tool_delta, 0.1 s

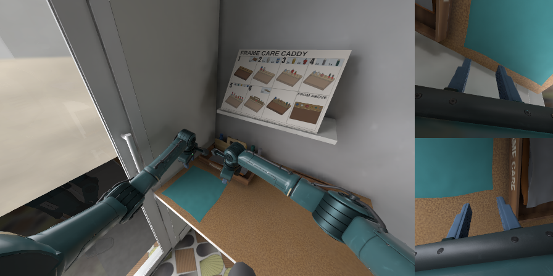R 93 514 453, -3 95 30, 44 -25 86, 44. L -96 511 549, -5 95 31, -45 25 -86, 44. Base. Head 12 33. Camera 628, 0 54 84, 100 0 0

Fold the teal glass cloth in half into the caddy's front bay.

R505484506505500504500 L495511508495500504500
